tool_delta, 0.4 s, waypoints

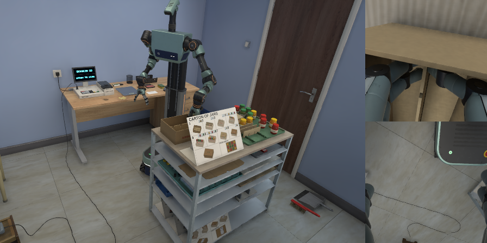R -342 949 2275, 1 100 -1, 93 -1 -38, 126, tips 0 -75 146, 12 74 147, -12 74 147. L 146 834 1662, -12 98 13, 62 18 -76, 0, tips 0 9 144, 12 -6 146, -12 -9 146. Base. Camera 1751, 4 45 89, 100 -9 0

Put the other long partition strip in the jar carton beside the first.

R500500500i500500500m500500500 L500500501500500500507t500503499i500496500m500496500
